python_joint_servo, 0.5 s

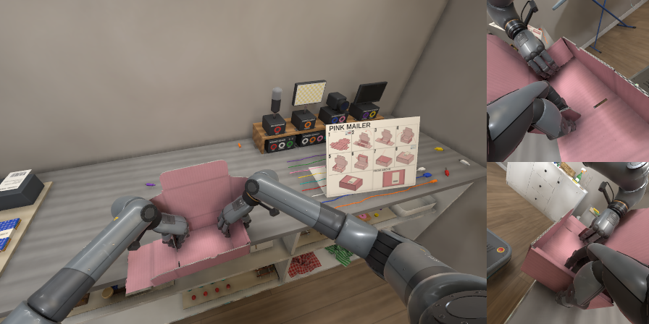R joints 27 38 -37 94 78 -70 -57, 518 -115 825, -1 0 -100, -1 100 0, 44, tips 17 17 124, 26 77 125, 6 77 124, -15 76 121. L joints 30 32 -41 91 67 -71 -47, 529 83 818, -2 9 -100, -5 99 10, 0, tips 15 -33 124, 23 -47 124, 6 -48 123, -13 -49 121. Torso joints 711. Base. Camera 128 -25 1476, 73 -22 -65, -29 -96 0
right.servo_j([0.472, 0.672, -0.654, 1.635, 1.353, -1.222, -0.994])
right.gripper.move(0.044)
right.move_thumb(0.017, 0.017, 0.124)
right.move_index(0.026, 0.077, 0.125)
right.move_middle(0.006, 0.077, 0.124)
right.move_ring(-0.015, 0.076, 0.121)
left.servo_j([0.524, 0.564, -0.711, 1.585, 1.174, -1.240, -0.829])
left.gripper.move(0.000)
left.move_thumb(0.015, -0.033, 0.124)
left.move_index(0.023, -0.047, 0.124)
left.move_middle(0.006, -0.048, 0.123)
left.move_ring(-0.013, -0.049, 0.121)
torso.move(0.711)
base.move(0.000, 0.000, 0.000)

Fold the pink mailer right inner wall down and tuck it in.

right.servo_j([0.486, 0.676, -0.647, 1.601, 1.380, -1.243, -1.036])
right.gripper.move(0.025)
right.move_thumb(0.018, 0.029, 0.122)
right.move_index(0.026, 0.068, 0.123)
right.move_middle(0.006, 0.073, 0.124)
right.move_ring(-0.015, 0.071, 0.120)
left.servo_j([0.522, 0.554, -0.718, 1.549, 1.189, -1.235, -0.857])
left.move_thumb(0.018, -0.048, 0.120)
left.move_index(0.023, -0.041, 0.122)
left.move_middle(0.006, -0.046, 0.123)
left.move_ring(-0.013, -0.048, 0.120)
